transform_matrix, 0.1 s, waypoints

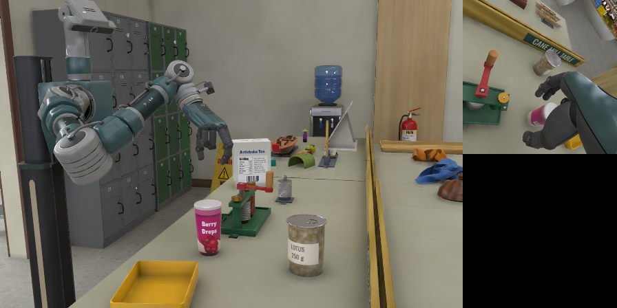R 498 -276 207, -2 -1 -100, 82 -57 -1, 62, tips 15 7 124, 24 83 126, 6 86 125, -10 40 66, -21 39 59. Camera 631 -1359 414, -8 98 -18, 100 8 -2
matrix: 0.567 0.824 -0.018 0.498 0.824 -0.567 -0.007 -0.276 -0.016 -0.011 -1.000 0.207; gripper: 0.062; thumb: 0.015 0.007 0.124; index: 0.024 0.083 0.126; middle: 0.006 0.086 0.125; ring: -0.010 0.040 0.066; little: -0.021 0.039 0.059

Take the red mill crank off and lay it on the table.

matrix: 0.780 0.625 -0.031 0.529 0.625 -0.781 -0.009 -0.256 -0.030 -0.013 -0.999 0.211; gripper: 0.049; thumb: 0.015 0.015 0.124; index: 0.024 0.079 0.126; middle: 0.006 0.079 0.125
